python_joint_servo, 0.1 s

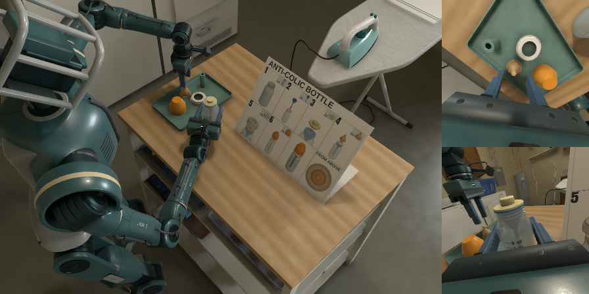R joints 27 1 -60 75 -2 1 -154, 490 202 95, 55 83 0, 83 -55 0, 60. L joints 76 67 -88 95 83 -80 -6, 450 384 89, -1 1 -100, -57 -82 0, 47. Torso joints 434. Base. Camera 189 -755 1185, 20 57 -80, 94 -34 0
right.servo_j([0.478, 0.015, -1.042, 1.308, -0.040, 0.018, -2.685])
right.gripper.move(0.060)
left.servo_j([1.324, 1.173, -1.545, 1.666, 1.452, -1.390, -0.106])
left.gripper.move(0.047)
torso.move(0.434)
base.move(0.000, 0.000, 0.000)

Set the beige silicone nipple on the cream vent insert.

right.gripper.move(0.050)
left.servo_j([1.286, 1.174, -1.555, 1.645, 1.433, -1.343, -0.137])
